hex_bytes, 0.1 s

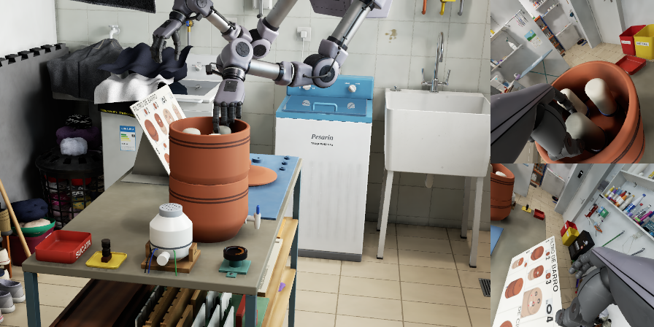R -274 367 2490, 0 100 0, -71 0 -70, 67, tips 15 6 124, 24 88 126, 5 88 125, -11 40 66, -27 37 59. L -53 465 1839, 0 100 0, 21 -1 98, 26, tips 13 -18 124, 23 -74 126, 5 -43 68, -11 -40 60, -27 -38 54. Base. Camera 754, 1 29 96, 100 -2 0

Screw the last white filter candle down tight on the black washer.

8008008008008008004E98008008008008008008008008008008008008008008008057EE7FF8037FBA78E358008008008008008008008007E77FF7F37E78007F37EE800800800
